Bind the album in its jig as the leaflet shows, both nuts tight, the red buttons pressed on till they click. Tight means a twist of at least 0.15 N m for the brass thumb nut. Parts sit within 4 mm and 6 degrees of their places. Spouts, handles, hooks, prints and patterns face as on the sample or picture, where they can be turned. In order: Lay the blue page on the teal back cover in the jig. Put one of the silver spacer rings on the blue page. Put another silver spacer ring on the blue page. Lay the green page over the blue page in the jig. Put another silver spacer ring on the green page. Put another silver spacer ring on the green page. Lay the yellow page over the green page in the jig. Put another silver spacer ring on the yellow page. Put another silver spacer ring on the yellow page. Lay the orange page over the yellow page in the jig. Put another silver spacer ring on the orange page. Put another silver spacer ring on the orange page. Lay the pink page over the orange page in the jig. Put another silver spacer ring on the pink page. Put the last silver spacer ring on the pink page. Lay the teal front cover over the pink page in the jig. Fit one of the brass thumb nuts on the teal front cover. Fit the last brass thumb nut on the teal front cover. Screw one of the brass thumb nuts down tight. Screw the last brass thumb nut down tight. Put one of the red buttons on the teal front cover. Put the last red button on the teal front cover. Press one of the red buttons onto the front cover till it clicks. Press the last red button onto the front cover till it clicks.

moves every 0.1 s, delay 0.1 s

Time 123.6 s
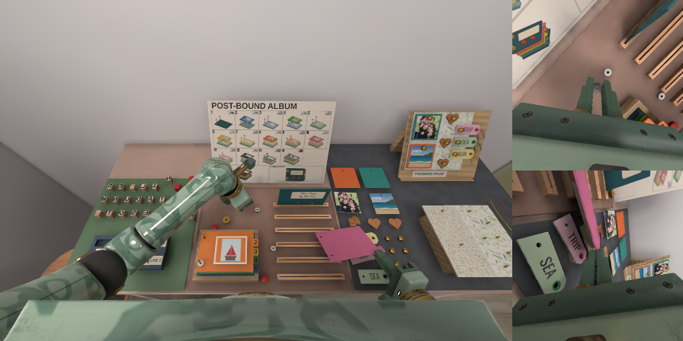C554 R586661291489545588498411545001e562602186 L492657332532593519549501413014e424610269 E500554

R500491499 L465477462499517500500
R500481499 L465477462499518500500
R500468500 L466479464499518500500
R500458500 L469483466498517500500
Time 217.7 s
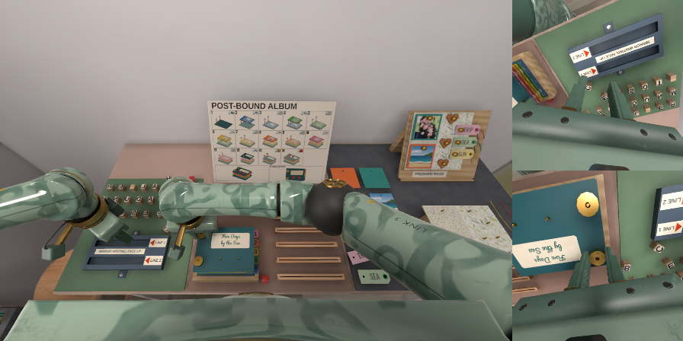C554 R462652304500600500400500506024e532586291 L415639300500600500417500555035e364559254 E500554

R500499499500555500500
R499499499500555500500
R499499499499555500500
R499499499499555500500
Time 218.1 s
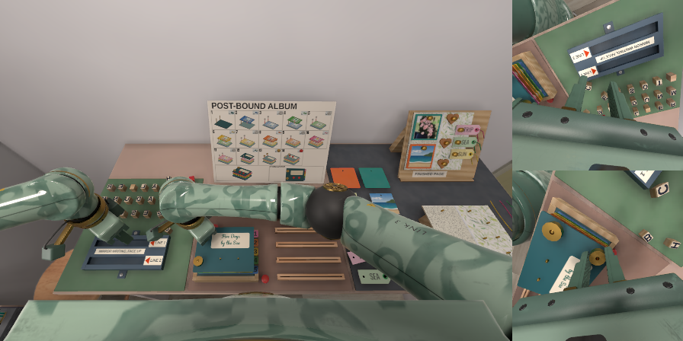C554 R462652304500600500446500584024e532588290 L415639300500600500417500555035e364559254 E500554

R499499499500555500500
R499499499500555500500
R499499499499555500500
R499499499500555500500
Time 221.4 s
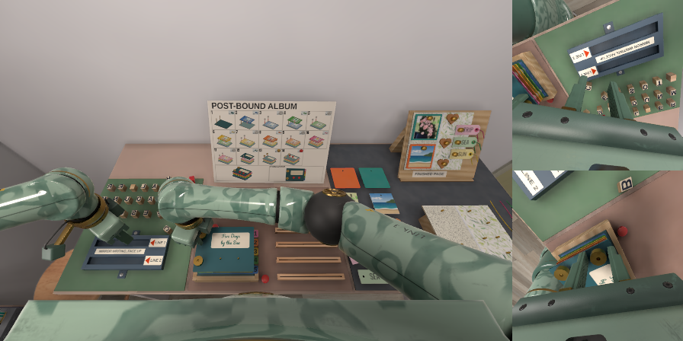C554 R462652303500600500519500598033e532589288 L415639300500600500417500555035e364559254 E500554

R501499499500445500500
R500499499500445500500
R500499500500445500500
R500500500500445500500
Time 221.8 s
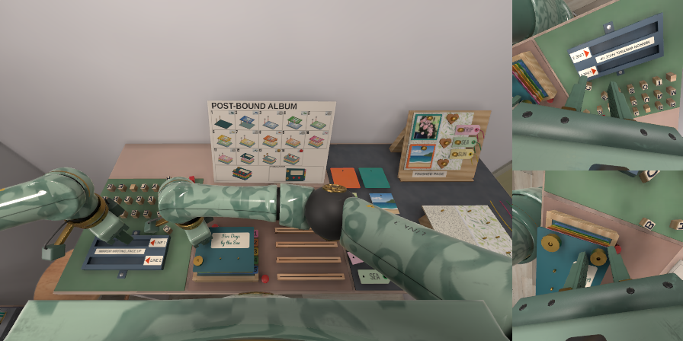C554 R462652303500600500441500580033e532588290 L415639300500600500417500555035e364559254 E500554

R500500500499445500500
R500500500499445500500
R500499500500445501500
R500499500500445501500
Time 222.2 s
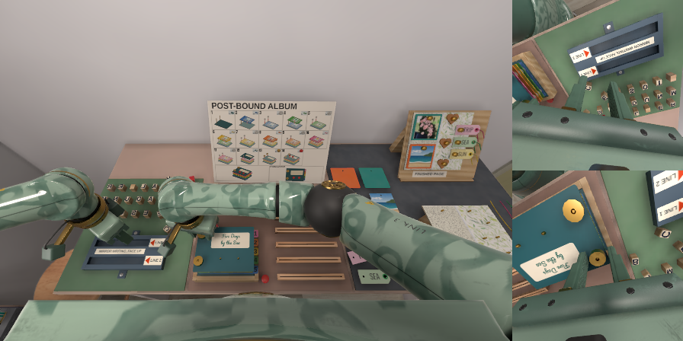C554 R461652303500600500400500500033e532586291 L415639300500600500417500555035e364559254 E500554

R501500500500445500500
R501500499500445500500
R500500499500445501500
R500500500500445501500
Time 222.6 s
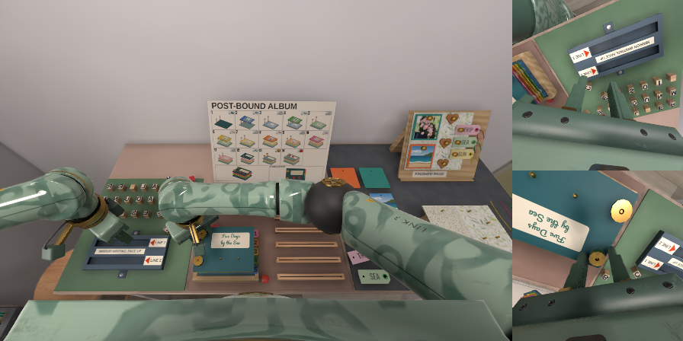C554 R462652303500600500432500426033e532585292 L415639300500600500417500555035e364559254 E500554

R500499500500445500500
R500499500500451500500
R500500500500462500500
R501500500500477500467
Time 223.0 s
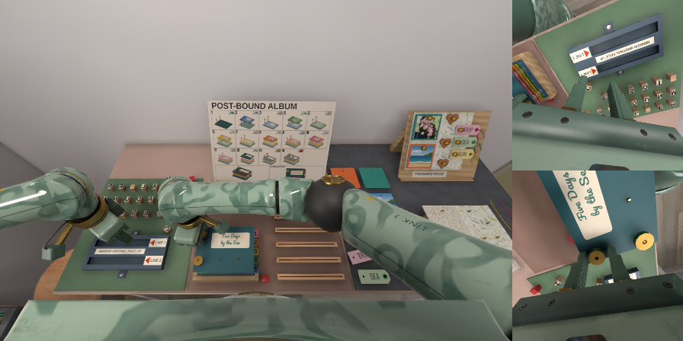C554 R462652303500600500492500400033e532584292 L415639300500600500417500555035e364559254 E500554

hold
R500500499500508500500
R500499499500526500500
R500499499500540500500
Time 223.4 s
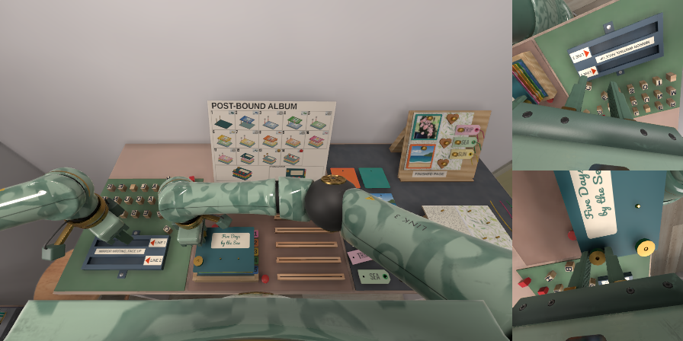C554 R462652303500600500494500400024e532584292 L415639300500600500417500555035e364559254 E500554

R500499499500549500500
R500499499500554500500
R500499499500555500500
R500499499500555500500
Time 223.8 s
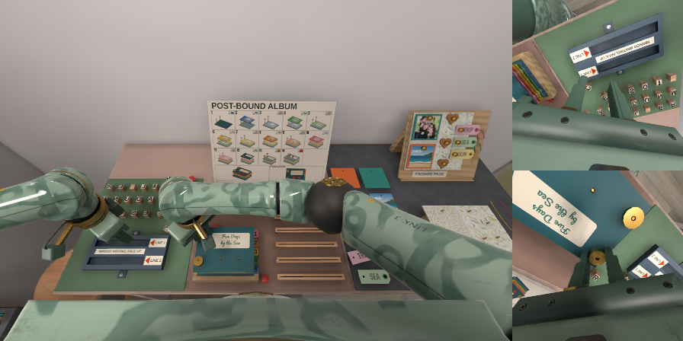C554 R462652303500600500428500430024e532585292 L415639300500600500417500555035e364559254 E500554

R500499499500555500500
R500499499500555500500
R500499499500555500500e499500500
R500499499500555500500
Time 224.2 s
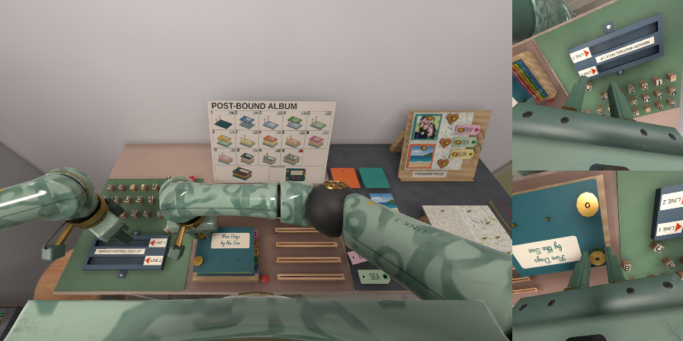C554 R462652303500600500400500506024e532586291 L415639300500600500417500555035e364559254 E500554

R500499499500555499500
R500499499499555499500
R499499499499556500500
R499499499500556500500
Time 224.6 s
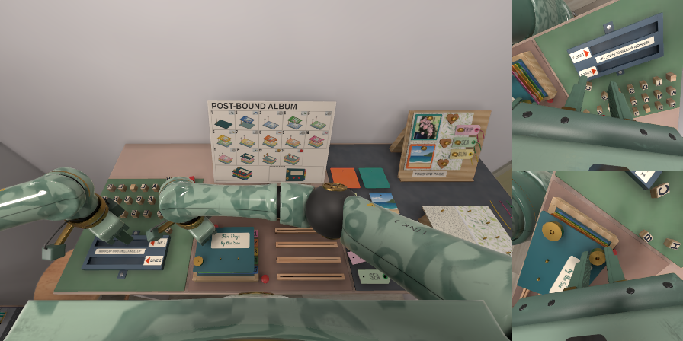C554 R462652304500600500446500584024e532587290 L415639300500600500417500555035e364559254 E500554

R499499499500555500500
R499499499500555500500
R499499499500555500500
R499499499500555500500
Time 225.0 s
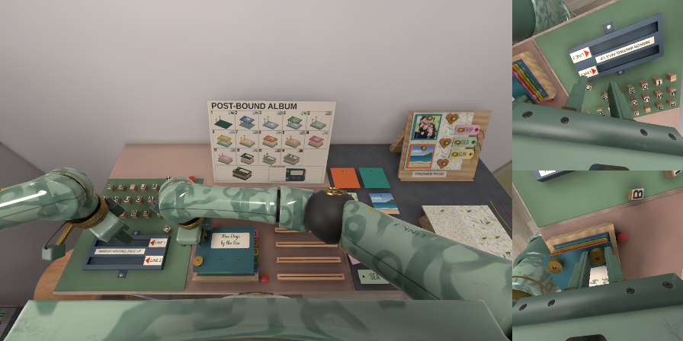C554 R462652303500600500515500599024e532589289 L415639300500600500417500555035e364559254 E500554

R499499500500555500500
R499499500500555500500
R499499500500555500500e501503498
R500499500500555500500
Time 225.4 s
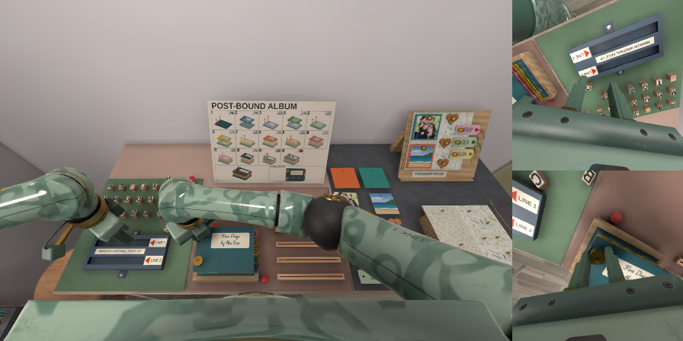C554 R462652303500600500583500556024e532591287 L415639300500600500417500555035e364559254 E500554

R500499500500555500500
R500499500500555500500
R500499500500555500500
R500499499500548500500
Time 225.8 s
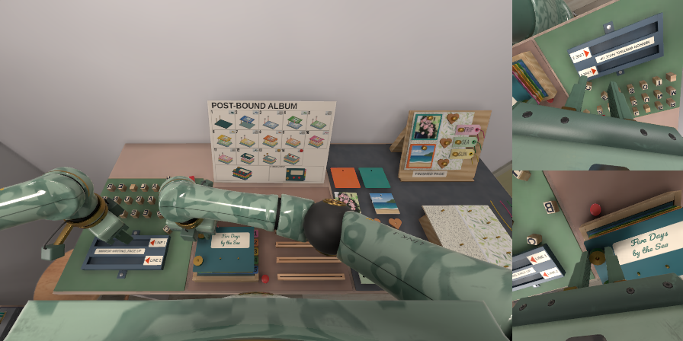C554 R462652303500600500597500476024e532592285 L415638300500600500417500555035e364559254 E500554

R500499500500537500500
R500499499500524500500
hold
R500499500500502500500
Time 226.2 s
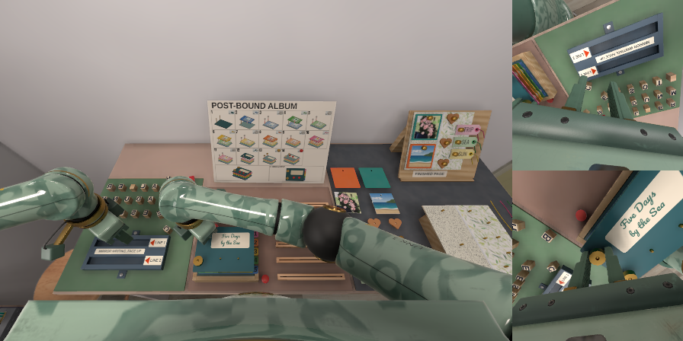C554 R462652303500600500575500434024e531594283 L415638300500600500417500555035e364559254 E500554

hold
hold
R500499500500499500510
R500499500500496500509
R500499499500482500500
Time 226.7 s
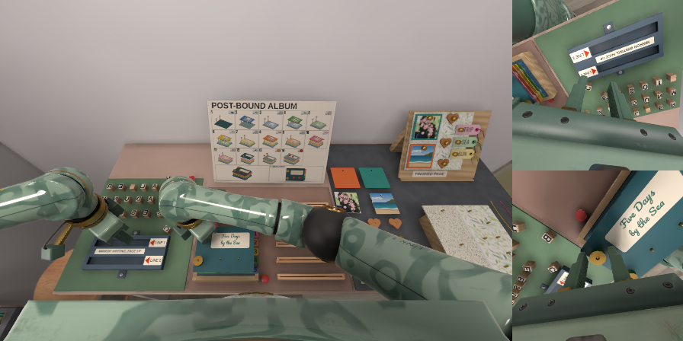C554 R462652303500600500576500435033e531594283 L415638300500600500417500555035e364559254 E500554

R500499499500467500500
R501500500500455500500
R501500500500449500500e502492508
R500500500500446500500
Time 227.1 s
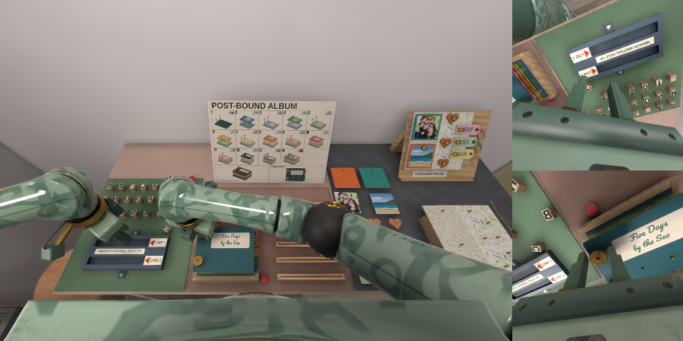C554 R462652303500600500598500482033e531593284 L415638300500600500417500555035e364559254 E500554

R500499500500445500500
R500500499500445500500
R501500500500445500500
R501500500500445500500
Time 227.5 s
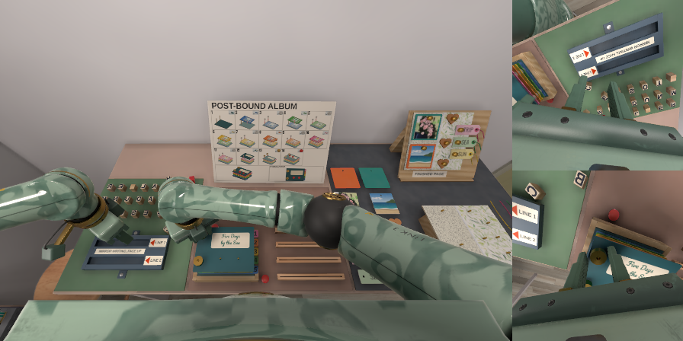C554 R462652303500600500580500560033e532590287 L415639300500600500417500555035e364559254 E500554

R500499500500445500500
R500499500500445500500
R500499499500445500500
R500500499500445500500
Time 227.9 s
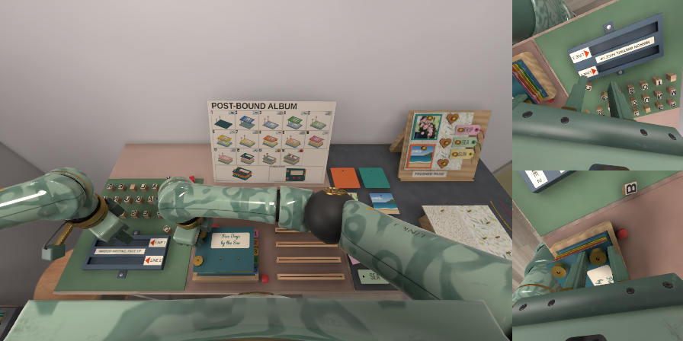C554 R462652303500600500509500600033e532589289 L415639300500600500417500555035e364559254 E500554

R500500500500444500500
R500500500499445500500
R501500500499445500500
R501499500500445501500
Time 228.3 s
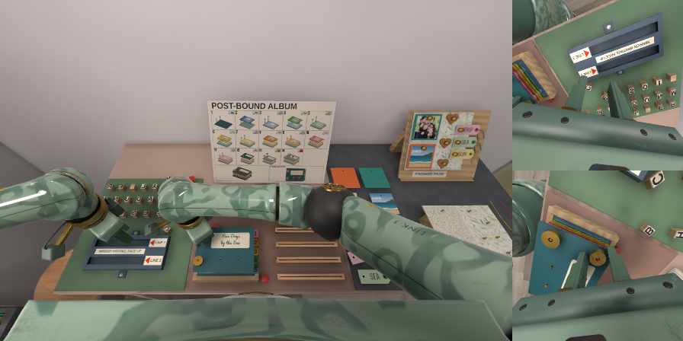C554 R461652303500600500433501574033e532587290 L415639300500600500417500555035e364559254 E500554

R500499500500445501500
R500500500500445500500
R500500500500445500500
R500499499500445501500
